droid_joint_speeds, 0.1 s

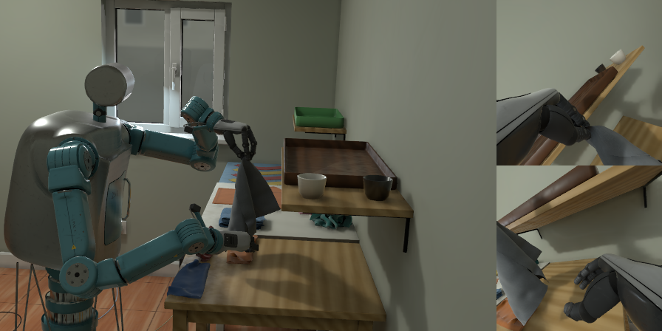R joints 23 31 -2 109 74 -60 32, 533 -176 148, 0 87 -50, 100 2 3, 38, tips 15 20 124, 21 73 125, 4 74 125. L joints 85 13 -49 118 27 -97 49, 546 -4 366, 46 -16 -87, -82 31 -48, 0, tips 15 -35 126, 22 -48 125, 5 -46 124. Torso joints 225. Base. Camera 613 -1772 710, -4 98 -21, 100 4 4

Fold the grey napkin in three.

[-0.02, -0.02, 0.02, 0.03, 0.02, 0.02, 0.05, 0.60, 0.000, 0.000, 0.000, 0.000, 0.000, 0.000, 0.000, 0.000, 0.000, 0.10, 0.02, 0.02, -0.01, 0.07, 0.03, 0.02, 1.00, 0.000, 0.000, 0.000, 0.000, 0.000, 0.000, 0.000, 0.000, 0.000, -0.005, 0.000, 0.000, 0.00]
